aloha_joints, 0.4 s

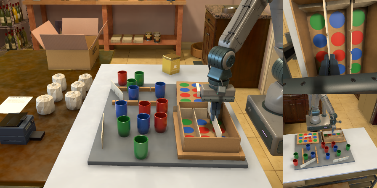R joints -5 14 28 128 -10 40 -51, 385 184 96, 0 0 -100, 100 0 0, 2. Torso joints 572. Base. Camera 613 1116 632, 3 -90 -43, -100 -4 0
[-0.080, 0.245, 0.483, 2.227, -0.173, 0.703, -0.885, 0.02, 0.572, 0.000, 0.000, 0.000]

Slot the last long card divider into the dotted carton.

[-0.109, 0.307, 0.455, 2.254, -0.229, 0.621, -0.833, 0.03, 0.572, 0.000, 0.000, 0.000]
